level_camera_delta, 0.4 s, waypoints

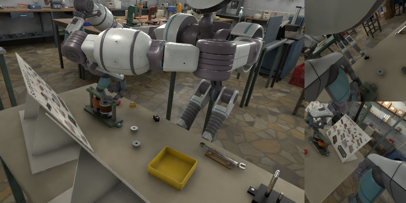R -396 310 1143, 0 100 0, -37 0 -93, 51, tips 21 22 153, 30 93 155, 6 94 154. L -134 402 751, 0 100 0, -78 0 -63, 0, tips 24 -44 132, 27 -71 135, 9 -54 86. Base. Camera 514, 3 47 88, 100 -7 0

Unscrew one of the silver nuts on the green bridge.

R500500500500500500499t500500500i500500500m500500500 L499501497500412500500t501495498i501505498m500500495
